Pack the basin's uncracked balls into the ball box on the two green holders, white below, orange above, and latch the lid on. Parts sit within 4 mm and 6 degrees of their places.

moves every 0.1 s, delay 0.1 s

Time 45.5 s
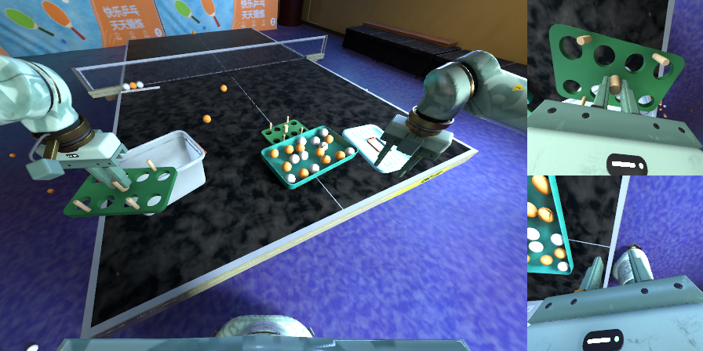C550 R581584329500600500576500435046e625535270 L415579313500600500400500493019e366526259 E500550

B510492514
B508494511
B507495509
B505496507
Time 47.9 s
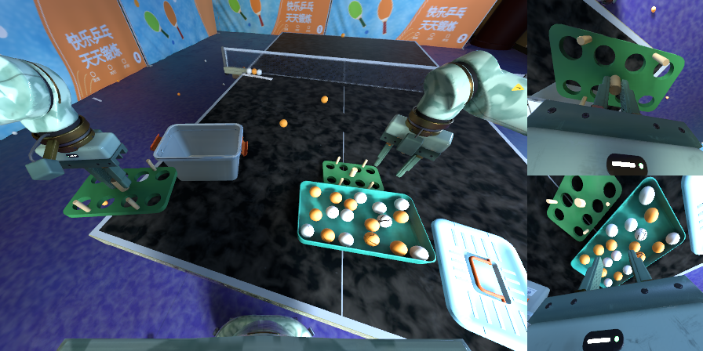C550 R581584329500600500576500435046e624535269 L415579313500600500400500493019e365526260 E500550

B503491512
hold
hold
hold
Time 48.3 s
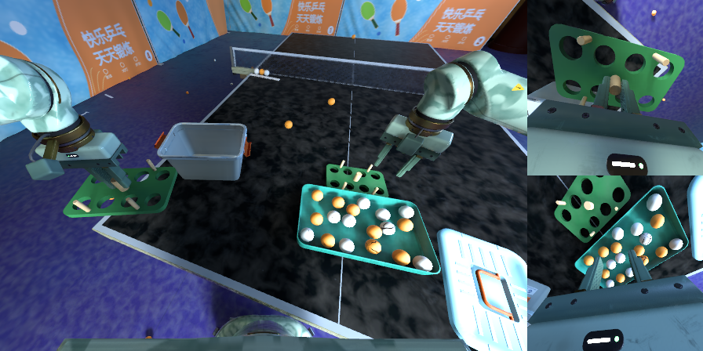C550 R581584329500600500576500435046e625535271 L415579313500600500400500493019e366526259 E500550

hold
L510499501500505500500
L520499502500510500500
L528499503500515500500
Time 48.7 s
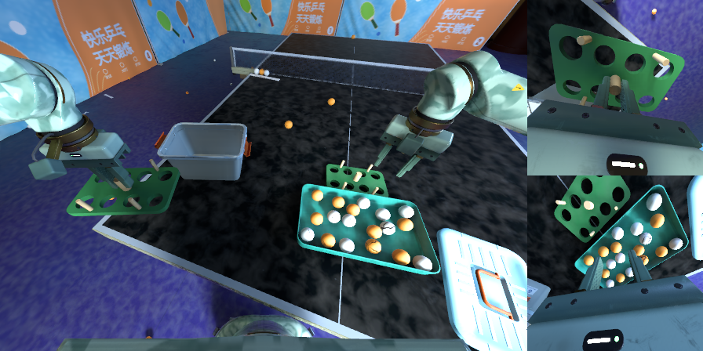C550 R581584329500600500576500435046e625535271 L418579313500600500400500498019e367526260 E500550

L532499503500517500500
L533499503500518500500
L532499503500518500500
L531499504500518499500
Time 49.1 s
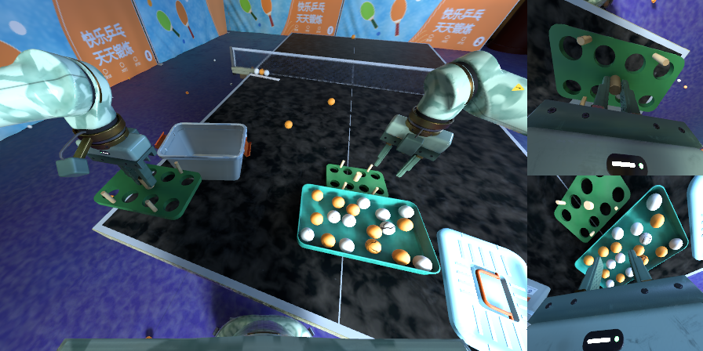C550 R581584329500600500576500435046e625535271 L432579315500600500403500523019e372524270 E500550

L531499504500518499500
L531500503501518500500
L530500503501518500500
L529499503500518500500
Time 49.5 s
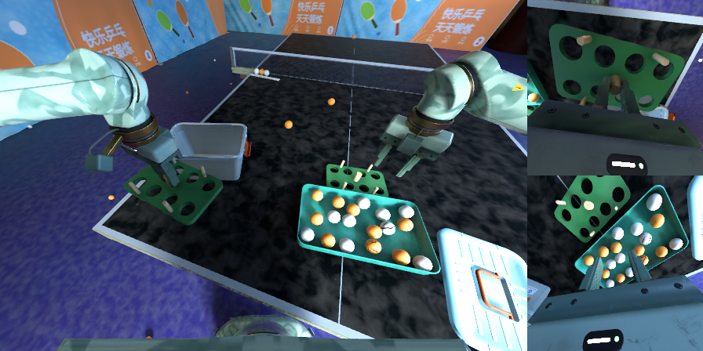C550 R581584329500600500576500435046e625535271 L445580316500600500413500549019e380523280 E500550

L529499503500518500500
L529499503500518499500
L529499504500518499500
L529499503500518500500
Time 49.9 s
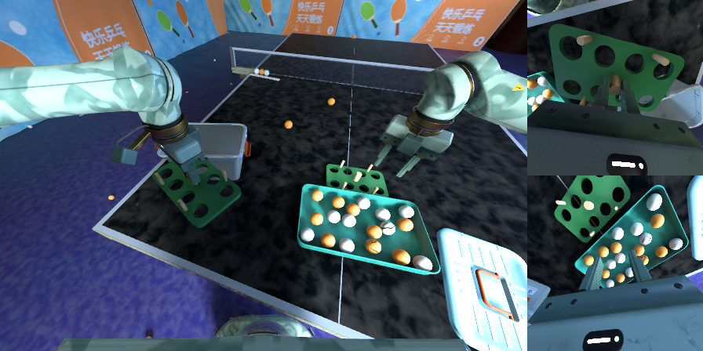C550 R581584329500600500576500435046e625535271 L458580318500600500429500570019e389523289 E500550

L529499503501518500500
L529499503501518500500
L529500503500518500500
L529499503500518499500
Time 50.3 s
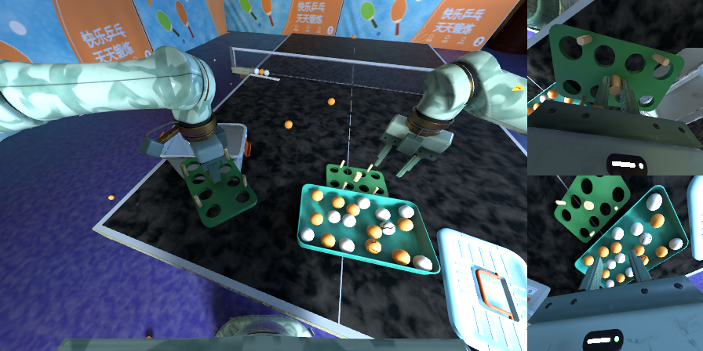C550 R581584329500600500576500435046e625535271 L470580320499600500451500587019e400524297 E500550

L529499503500518499500
L530499503501518500500
L531499503501518500500
L531499504500518500500
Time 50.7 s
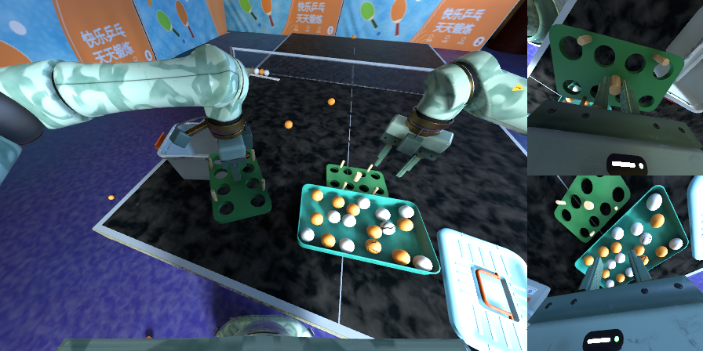C550 R581584329500600500576500435046e625535271 L483580321500600500476500597019e412526302 E500550

L531500504500518499500
L532499503501517499500
L532499503501517500500
L532503503500517500500
